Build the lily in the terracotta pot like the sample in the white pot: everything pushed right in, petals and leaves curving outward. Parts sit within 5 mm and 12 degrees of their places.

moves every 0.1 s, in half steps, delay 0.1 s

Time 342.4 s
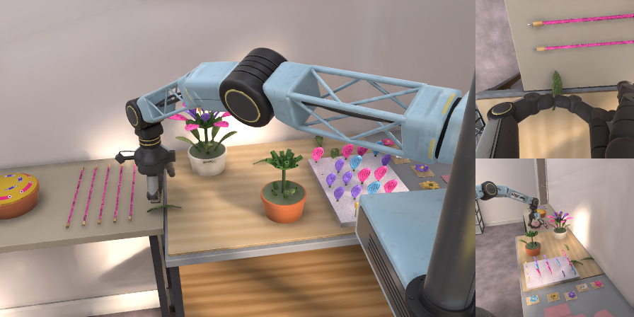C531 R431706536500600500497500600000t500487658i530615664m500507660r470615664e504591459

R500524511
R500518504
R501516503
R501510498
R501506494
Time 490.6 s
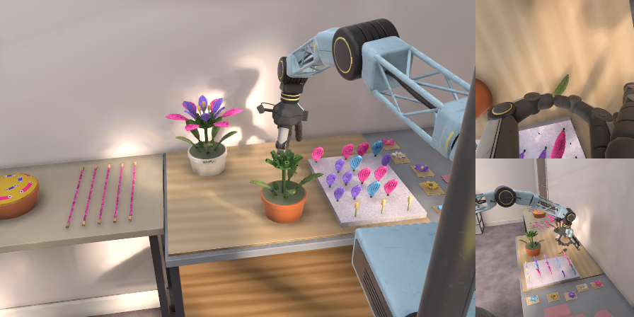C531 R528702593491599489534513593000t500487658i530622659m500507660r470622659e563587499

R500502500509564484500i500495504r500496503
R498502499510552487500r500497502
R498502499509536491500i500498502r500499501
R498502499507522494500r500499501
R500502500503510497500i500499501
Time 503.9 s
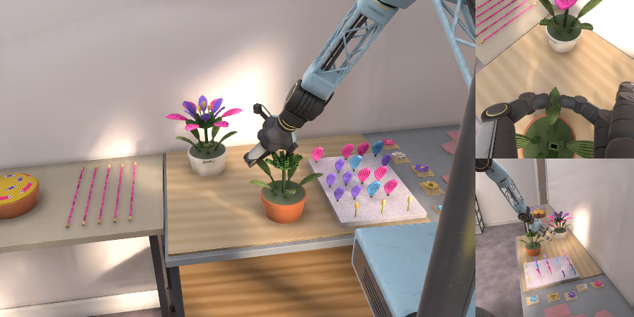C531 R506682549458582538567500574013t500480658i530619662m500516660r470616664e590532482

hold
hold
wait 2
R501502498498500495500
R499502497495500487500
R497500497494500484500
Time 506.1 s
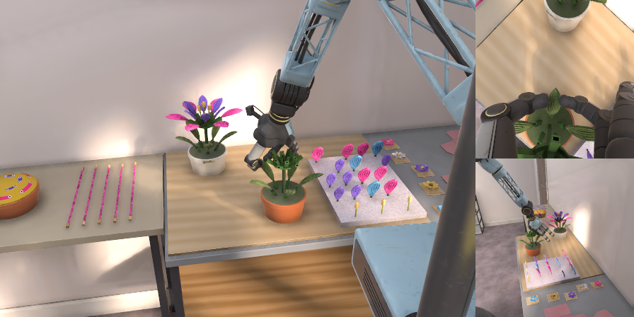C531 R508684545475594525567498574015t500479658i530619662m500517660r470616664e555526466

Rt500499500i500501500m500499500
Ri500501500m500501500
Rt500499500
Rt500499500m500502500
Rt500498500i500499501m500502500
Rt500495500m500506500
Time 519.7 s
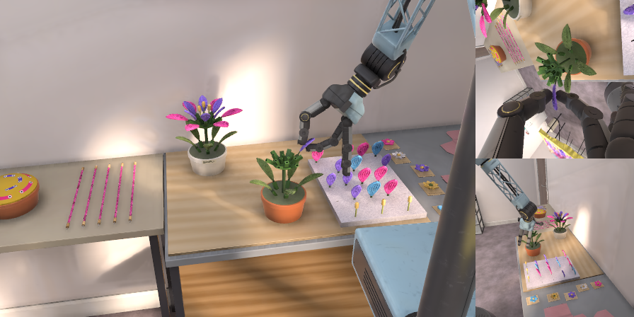C531 R539656525436576488576560473003t500484676i530620661m500510678r470620661e594512464

R497508503
R497510501
R496510500
hold
hold
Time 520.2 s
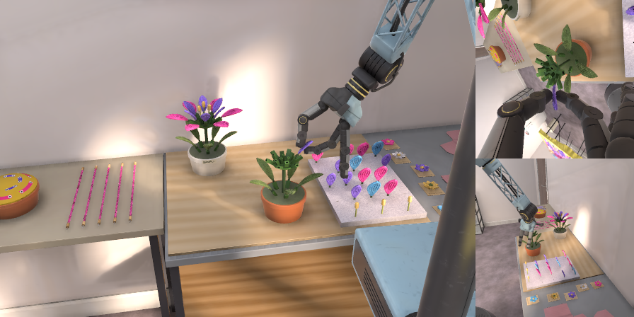C531 R538658525436576488575560473003t500484676i530620661m500510678r470620661e594513466

hold
hold
hold
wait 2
R497506501
R494514504
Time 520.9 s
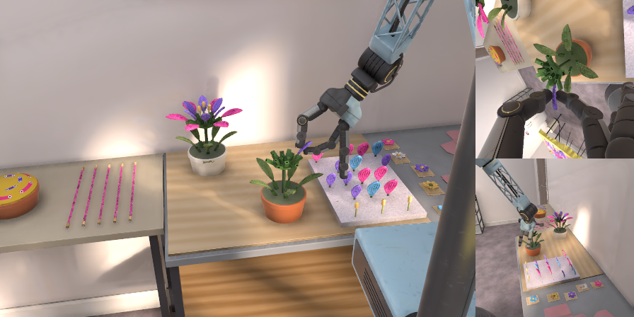C531 R538659525436576489576560473003t500484676i530620661m500510678r470620661e594513466

R492516503
R495512502
hold
Rm500499500
hold
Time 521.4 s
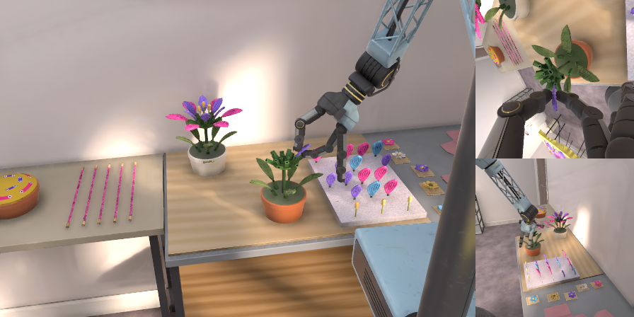C531 R536661526436576489576560473003t500484676i530620661m500510678r470620661e593515468

R498500499
hold
hold
Rm500499500
Rt500499500m500499500
Rm500501500
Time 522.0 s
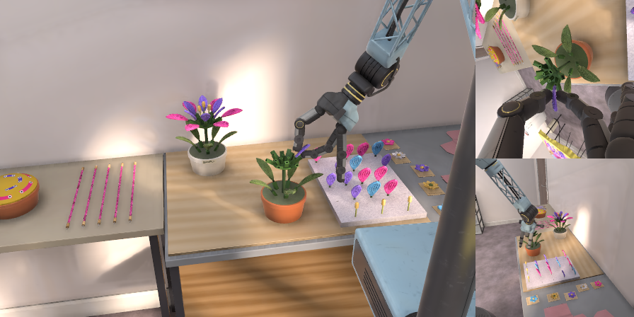C531 R536661526436576489576560473004t500484676i530620661m500511679r470620661e593515468

hold
Rt500499500m500502500
Rt500498500m500502500
Rt500495500m500506500
Rt500495500i500502498m500507500r500502498
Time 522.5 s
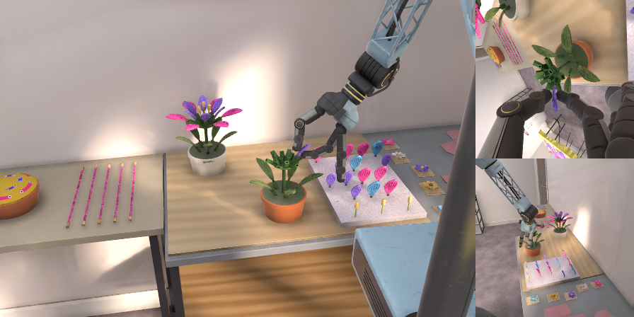C531 R536662526436576489576560473006t500483676i530620661m500512679r470620661e593515468

Rt500497500i500503497r500503497
Rt500499500i500504497r500504497
hold
hold
R502498501
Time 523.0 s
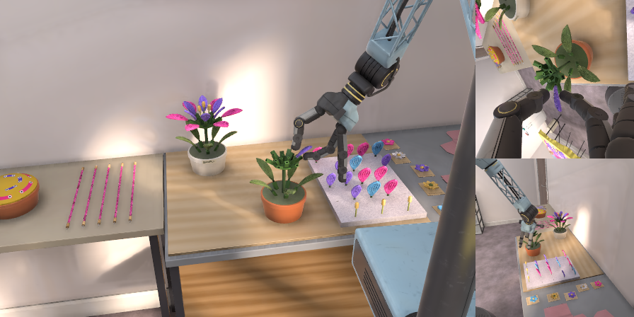C531 R536662526436576489576560473017t500478676i530625657m500519679r470624658e593515468

R506496501
R513490501
R522484501
R525480502
R527478503
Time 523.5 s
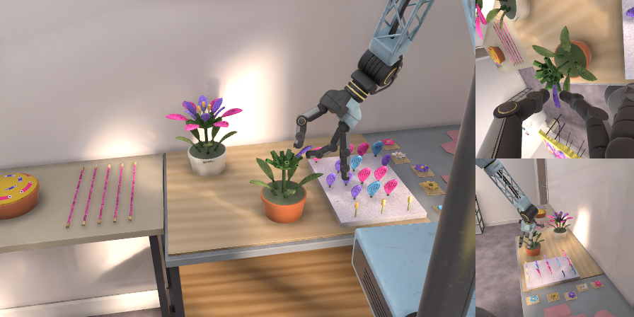C531 R538660526436576489575560473017t500478676i530625657m500519679r470624657e594514467

R522482501
R513488499
R506496501
R504498502
hold
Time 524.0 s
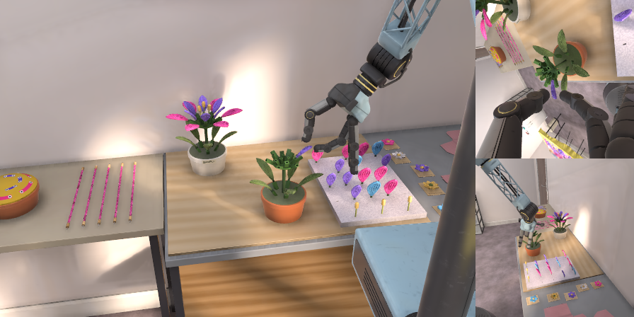C531 R543656526436576489575560473017t500478676i530625657m500519679r470624657e596512465

hold
hold
R514492502494502493500
R531482503486508487500
R547482503476518474500
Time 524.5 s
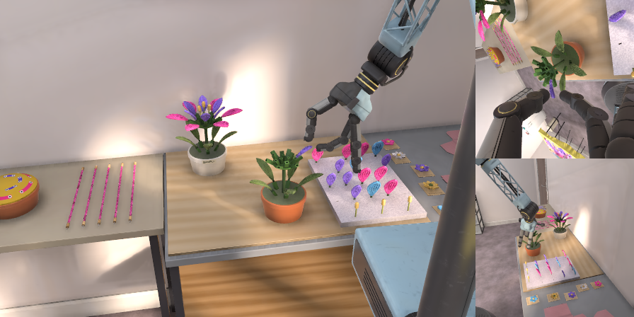C531 R546655527438578487577557470017t500478676i530625657m500519679r470624657e596512464

R555492505468526464500
R559506504465536456500
R566520505469544451500
R572534501477552453500
R572546501489556456500
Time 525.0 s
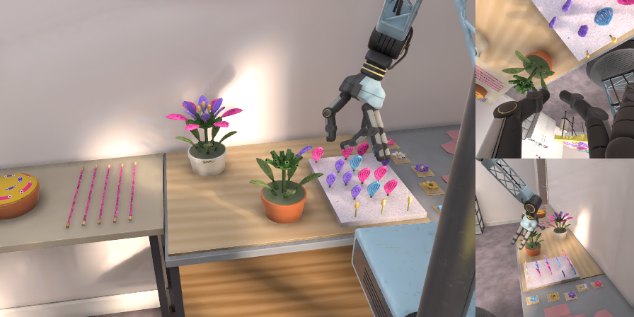C531 R561656527462590480575518436017t500478676i530625657m500519679r470624657e585511461

R569562502502560466500
R565574502512562473500
R557588505523562484500
R545596507528556491500
R532592507526544496500
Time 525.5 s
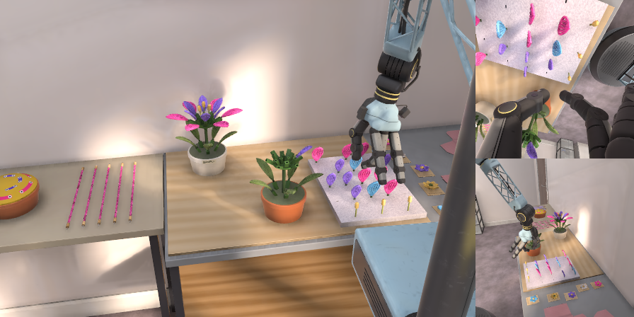C531 R576672529477597499538508408017t500478676i530624657m500519679r470624657e578513462

R515582511520530500500
R504562511511516500500
R499542508
R496522505
hold
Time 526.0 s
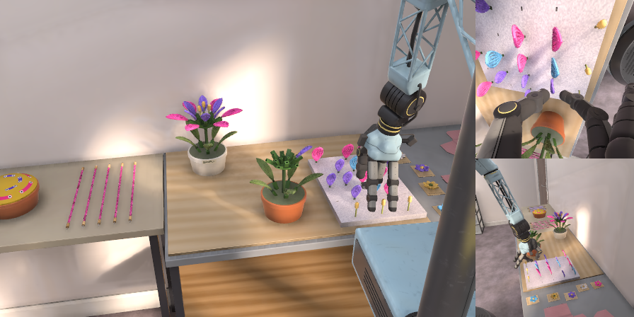C531 R580691532479596518515521403017t500478676i530624657m500519679r470624657e589519471

hold
hold
hold
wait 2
R498508504
R495518507
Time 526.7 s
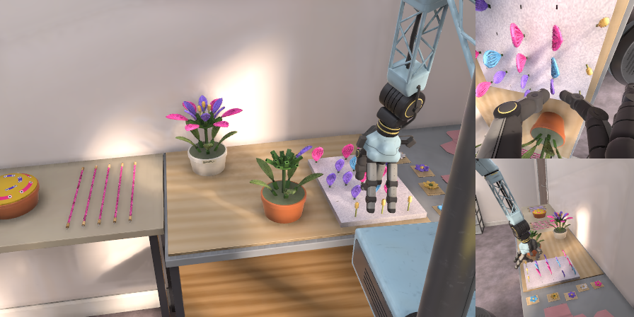C531 R580691533479596518515521403017t500478676i530624657m500519679r470624657e589520472

R493528510
R492532512
R492534514
R491532511
R491524509
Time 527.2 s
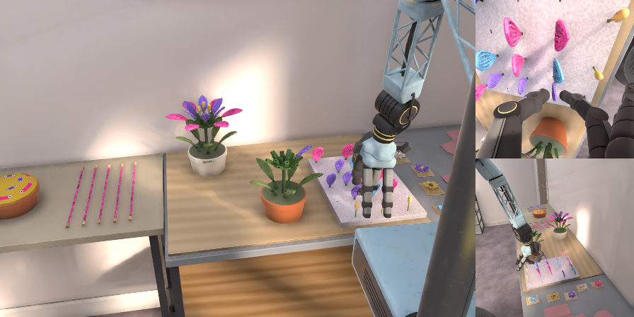C531 R578698535480596518515521403017t500478676i530624657m500519679r470624657e590526478

R496516505
R498508504
hold
hold
hold
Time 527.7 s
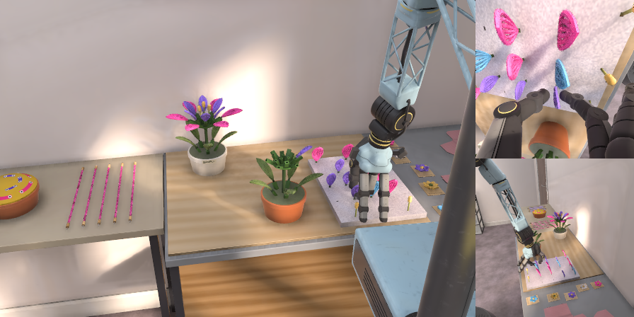C531 R577702537480596518515521403017t500478676i530624657m500519679r470624657e590529480

Rt500504500m500495500
Rt500506500m500494500
Rm500493500
Rt500506500m500493499
Rt500506500m500493499
Rt500506500
